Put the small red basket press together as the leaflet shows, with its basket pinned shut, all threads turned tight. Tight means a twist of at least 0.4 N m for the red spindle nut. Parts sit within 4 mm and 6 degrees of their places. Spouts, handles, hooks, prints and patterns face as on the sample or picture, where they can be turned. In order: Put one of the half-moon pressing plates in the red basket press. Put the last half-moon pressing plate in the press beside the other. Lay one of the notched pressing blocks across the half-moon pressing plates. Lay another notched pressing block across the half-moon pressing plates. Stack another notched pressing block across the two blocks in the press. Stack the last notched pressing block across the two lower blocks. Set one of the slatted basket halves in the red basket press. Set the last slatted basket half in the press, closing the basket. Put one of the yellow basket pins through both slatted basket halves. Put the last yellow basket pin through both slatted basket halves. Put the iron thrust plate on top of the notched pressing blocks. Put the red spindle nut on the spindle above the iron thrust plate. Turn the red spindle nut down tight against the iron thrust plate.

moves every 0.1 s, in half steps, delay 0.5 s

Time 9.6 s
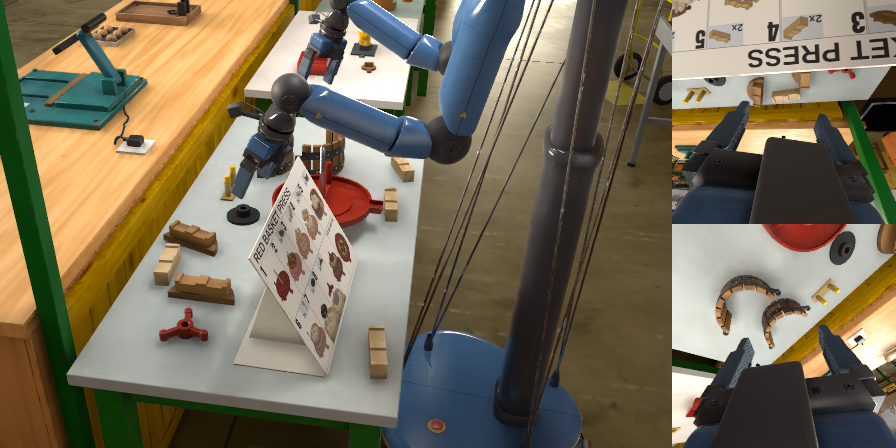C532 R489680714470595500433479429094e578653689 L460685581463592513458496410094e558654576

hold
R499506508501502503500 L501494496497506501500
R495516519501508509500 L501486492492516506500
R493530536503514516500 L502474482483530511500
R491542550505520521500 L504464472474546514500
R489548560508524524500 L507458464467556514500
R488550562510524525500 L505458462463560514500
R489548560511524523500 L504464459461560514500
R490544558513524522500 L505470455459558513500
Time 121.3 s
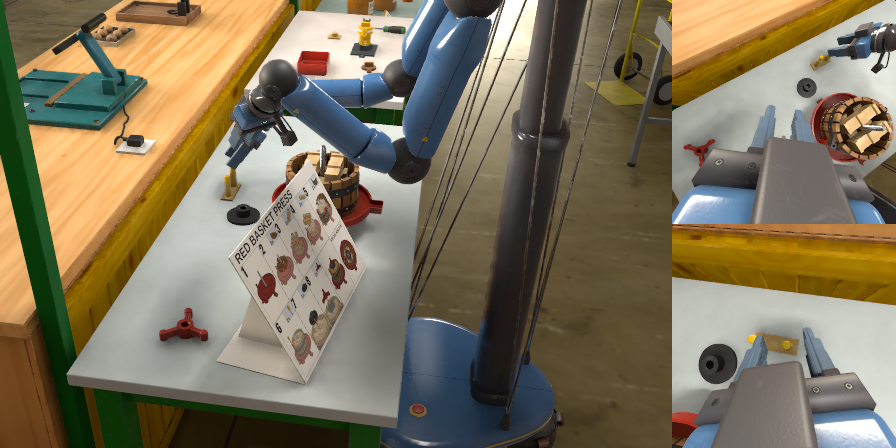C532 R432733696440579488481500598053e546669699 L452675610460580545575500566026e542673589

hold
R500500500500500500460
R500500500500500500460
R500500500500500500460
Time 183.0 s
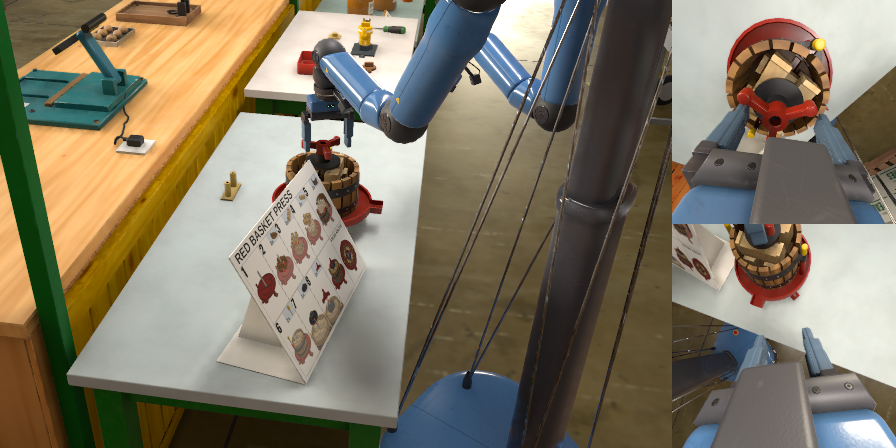C532 R557685683449584480463500593051e627660631 L499699656500600500597500526094e538649587

L501500498500522500500
hold
hold
hold
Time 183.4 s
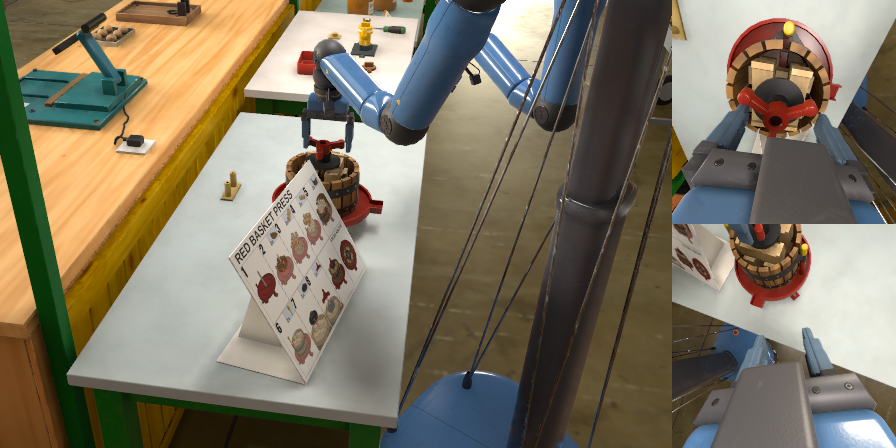C532 R557685683449584480463500593051e627660631 L499699655500600500597500478094e538649586

L499500497500514500500
L499500496500530500500
L498500495500548500500
L498500495498562499500
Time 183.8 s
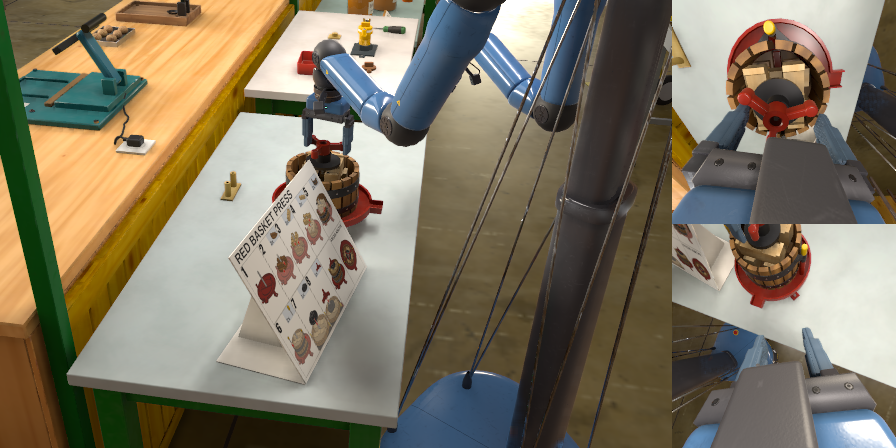C532 R557685683449584480463500593051e627660631 L499699654500600500591500460094e538650585

L498500495498568499500
L499500497500568500500
L504500499501556498500
L510500501501542498500
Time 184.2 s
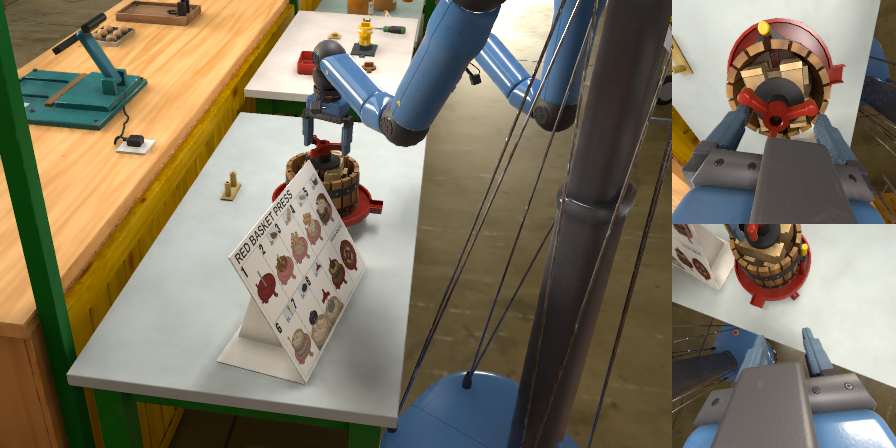C532 R557685684449584480463500593051e627660631 L499699654500600500587500450094e538650585

L516500502499526497500
L522500504499514497500
hold
hold
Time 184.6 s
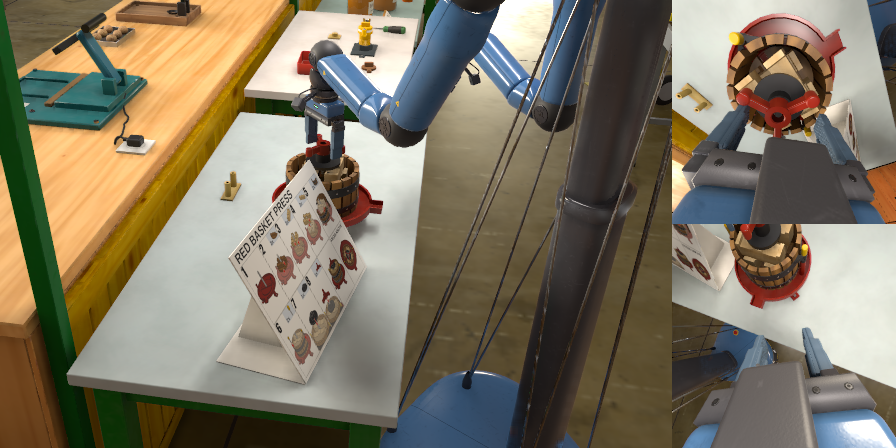C532 R556685683450584480463500593051e627660631 L497699652499600499554500416094e538650585

R506498500500500500540 L528500506501476496500
R506498500500500500540 L530498504501450496500
R506500502499500502540 L522488504499464496500
R504500501499500502540 L512472502501490498500
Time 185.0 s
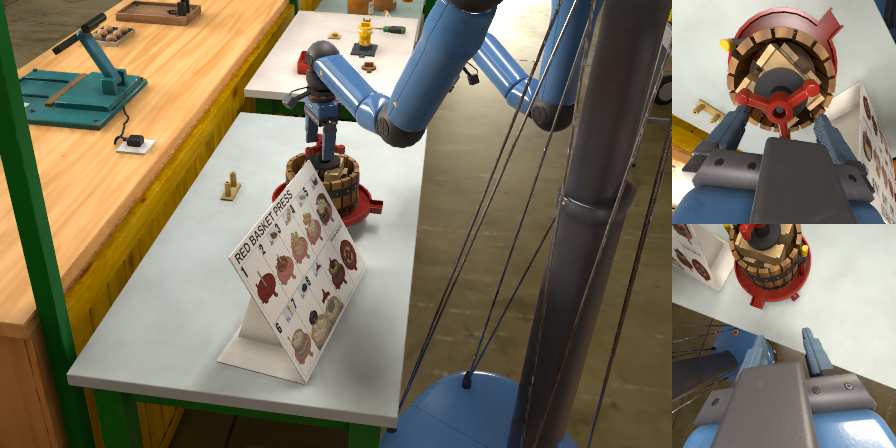C532 R555685683450584480463500593051e627660631 L495699652498600499540500408094e537650585

R503498499500500500537 L511454498506502500500
L513446494513502505500
L514456486522502510500
L514476479527502514500
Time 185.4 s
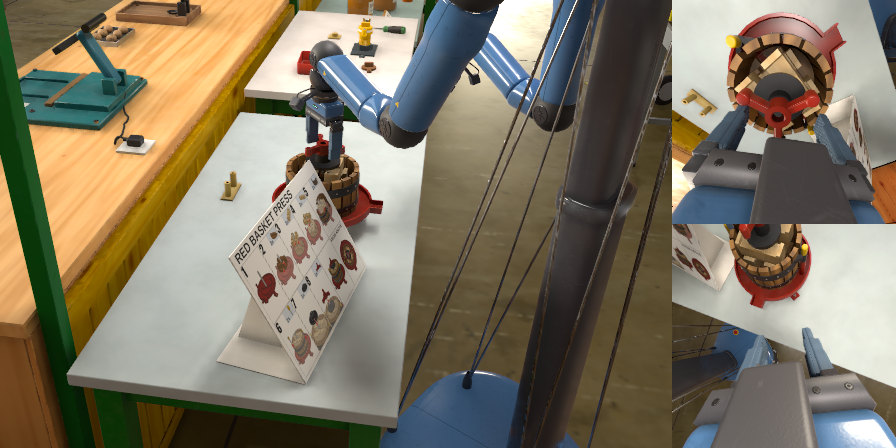C532 R556685683450584480463500593051e627660631 L497699653499600500558500418094e538650584

L512486479528500516500
L509490480528500516500
L509490480529500515500
L512490479529500515500
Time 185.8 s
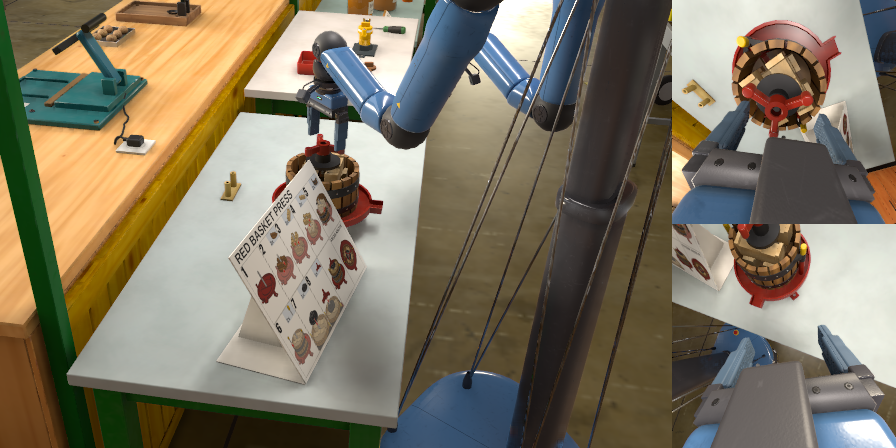C532 R556685684450584480463500593094e627660631 L499692653498600503562503422094e539651583

L513488477529500515500
L513486477528500516500
L511488483523500513500
L508492490516500508500
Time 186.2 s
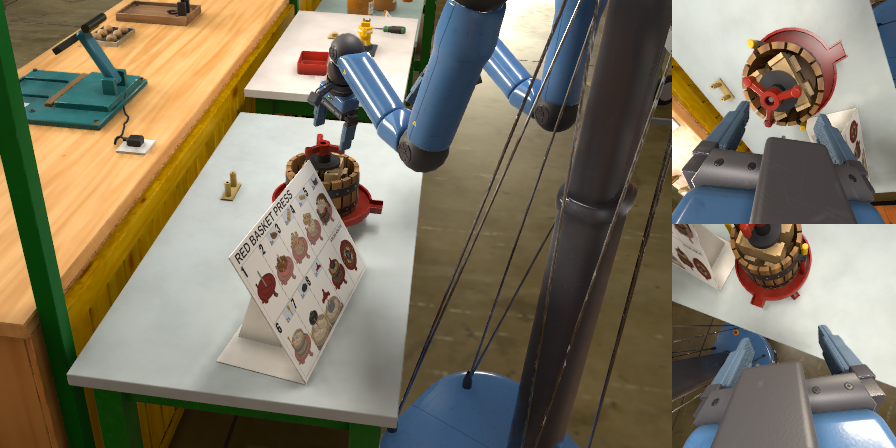C532 R557685683449584480463500593094e627660631 L502688648486596523560527424094e548657569

L501498496
L500500500501500503500
hold
L500500500500500500500
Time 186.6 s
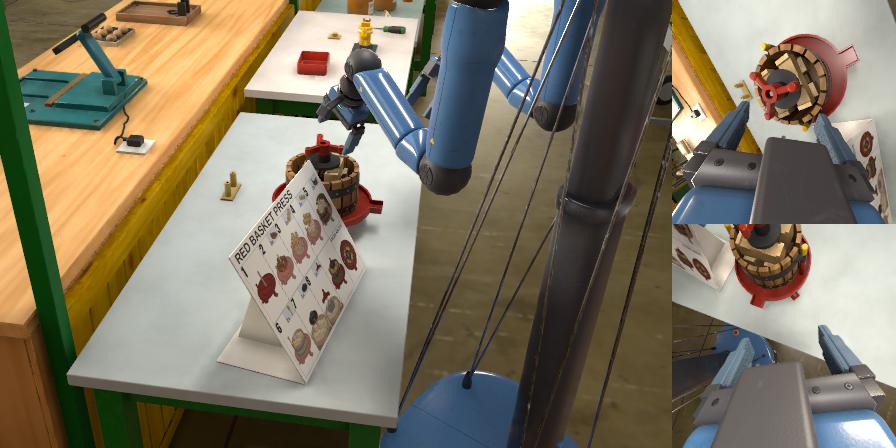C532 R557685683449584480463500593094e627660631 L504685643476587543555549433094e557660552

L501500498
hold
hold
hold
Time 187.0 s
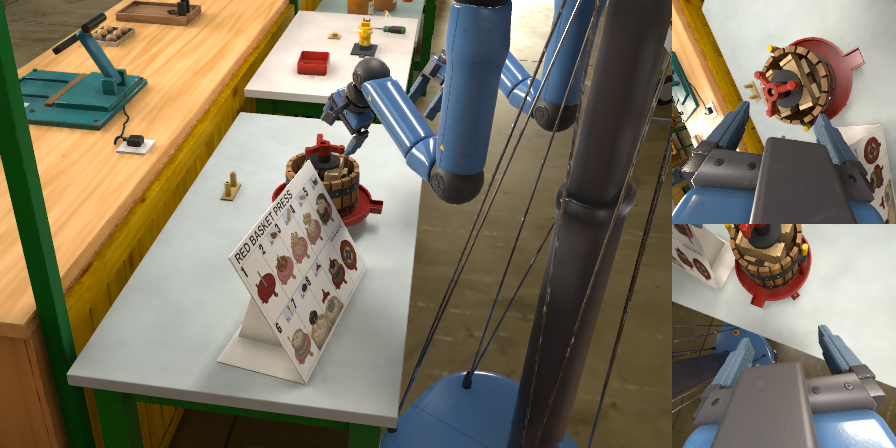C532 R557685683449584480463500593094e627660631 L505684642472582549553556436094e560660547

hold
hold
hold
hold
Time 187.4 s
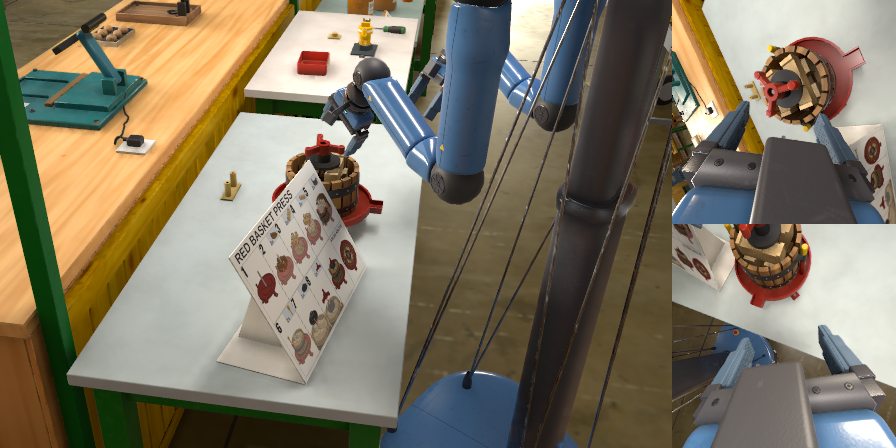C532 R557685683449584480463500593094e627660631 L505684641472582549553556437094e560660547

hold
hold
hold
hold
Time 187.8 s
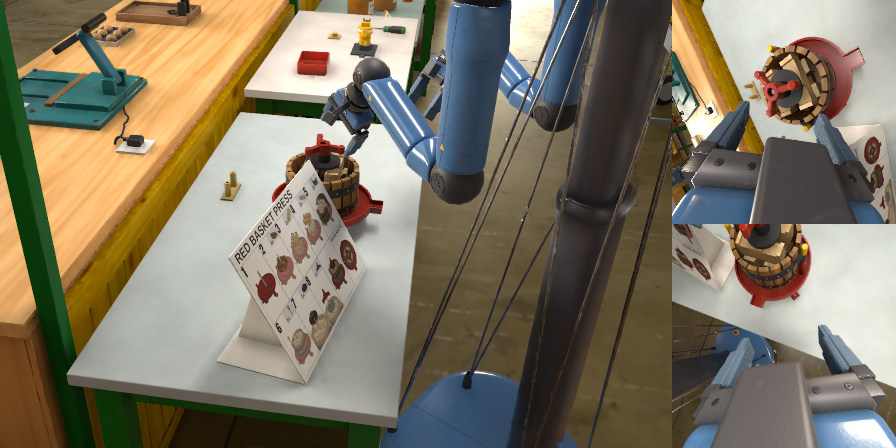C532 R557685684450584480463500593094e627660631 L505684641472582549553556436094e560660547

hold
hold
hold
hold
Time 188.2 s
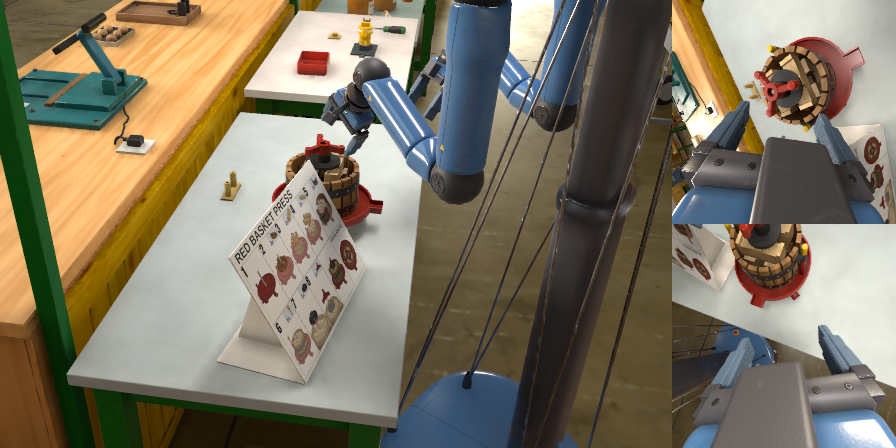C532 R557685683449584480463500593094e627660631 L505684641472582549553556436094e560660547

done
